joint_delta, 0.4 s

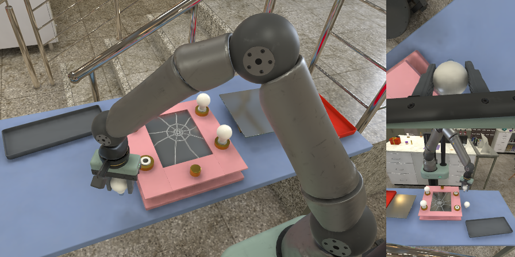R joints -35 33 13 106 -11 42 85, 390 357 939, 0 0 -100, 51 86 0, 45. Torso joints 560. Base. Camera -72 414 1626, 62 -34 -71, -41 -91 8

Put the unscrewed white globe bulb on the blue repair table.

R494526492505492470506496 B500500500
